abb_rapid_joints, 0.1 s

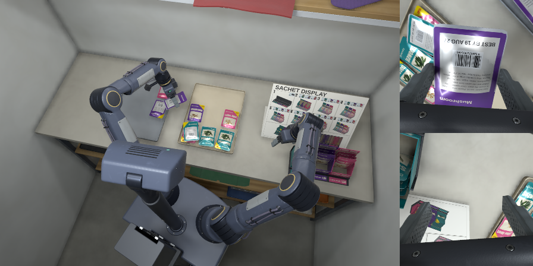R joints 15 27 15 83 -14 72 -38, 502 -247 192, -1 24 -97, -66 72 18, 89. L joints 35 27 26 85 -15 72 -44, 474 322 163, -3 -30 -95, 61 75 -26, 79. Torso joints 533. Base. Camera -93 -231 1305, 36 27 -89, 51 -86 -5
T_ROB_R: MoveAbsJ [14.8,26.9,15.3,83.3,-13.9,71.6,-38.2], vmax, fine, tool0;
T_ROB_R: g_MoveTo 89.5;
T_ROB_L: MoveAbsJ [34.8,27.2,25.7,84.8,-14.9,72.3,-44.3], vmax, fine, tool0;
T_ROB_L: g_MoveTo 79.1;
Set_torso [533.2];
Set_base [0.0,0.0,0.0];

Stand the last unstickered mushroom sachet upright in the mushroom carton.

T_ROB_R: MoveAbsJ [16.6,24.2,21.2,90.0,-7.2,67.5,-48.2], vmax, fine, tool0;
T_ROB_L: MoveAbsJ [35.6,25.0,31.2,92.7,-9.7,67.8,-53.4], vmax, fine, tool0;
T_ROB_L: g_MoveTo 74.1;
Set_base [-0.1,0.2,0.0];
